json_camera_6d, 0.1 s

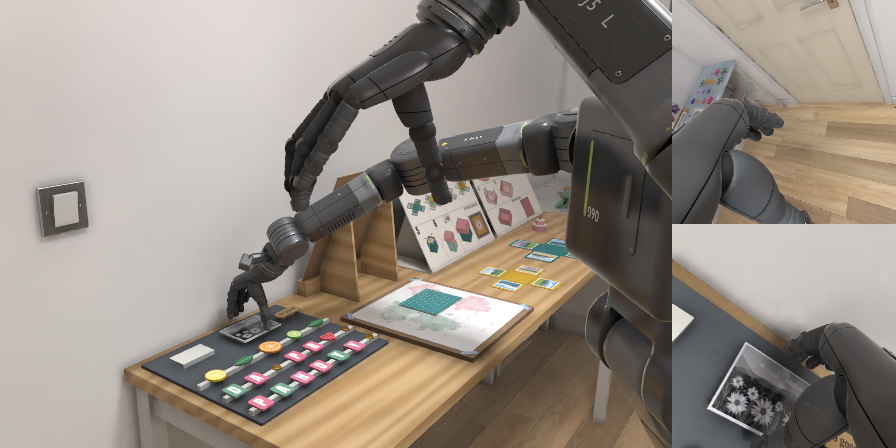R -188 205 1370, 0 97 26, -79 -16 59, 91, tips 15 -6 124, 21 100 126, 4 101 125, -13 101 121, -28 102 104. L 30 -27 528, 0 96 27, 100 -1 4, 96, tips 15 12 123, 21 -106 124, 4 -106 125, -13 -107 122, -28 -104 102. Base. Camera 609, 0 -96 -27
{"right": {"position": [-0.188, 0.205, 1.370], "rotation": [-0.614, 0.207, -0.762, -0.789, -0.161, 0.592], "gripper": 0.091, "thumb": [0.015, -0.006, 0.124], "index": [0.021, 0.100, 0.126], "middle": [0.004, 0.101, 0.125], "ring": [-0.013, 0.101, 0.121], "little": [-0.028, 0.102, 0.104]}, "left": {"position": [0.030, -0.027, 0.528], "rotation": [-0.045, -0.267, 0.963, 0.999, -0.010, 0.044], "gripper": 0.096, "thumb": [0.015, 0.012, 0.123], "index": [0.021, -0.106, 0.124], "middle": [0.004, -0.106, 0.125], "ring": [-0.013, -0.107, 0.122], "little": [-0.028, -0.104, 0.102]}, "base": [0.000, 0.000, 0.000]}

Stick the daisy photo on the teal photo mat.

{"right": {"position": [-0.189, 0.219, 1.375], "rotation": [-0.614, 0.207, -0.762, -0.790, -0.161, 0.592], "gripper": 0.081, "thumb": [0.015, 0.000, 0.124], "index": [0.021, 0.097, 0.125], "middle": [0.004, 0.096, 0.125], "ring": [-0.013, 0.095, 0.121], "little": [-0.028, 0.102, 0.104]}, "left": {"position": [0.030, -0.027, 0.528], "rotation": [-0.045, -0.266, 0.963, 0.999, -0.009, 0.044], "gripper": 0.096, "thumb": [0.015, 0.012, 0.123], "index": [0.021, -0.106, 0.124], "middle": [0.004, -0.106, 0.125], "ring": [-0.013, -0.107, 0.122], "little": [-0.028, -0.104, 0.102]}, "base": [0.000, 0.000, 0.000]}
